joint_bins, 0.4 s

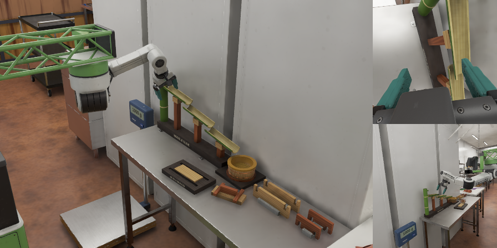R joints -74 77 71 96 -60 -91 -105, 848 264 300, 39 21 -90, 92 -5 39, 94. Torso joints 506. Camera -197 -1295 1048, 54 72 -45, 80 -60 1

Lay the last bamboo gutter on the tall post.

done
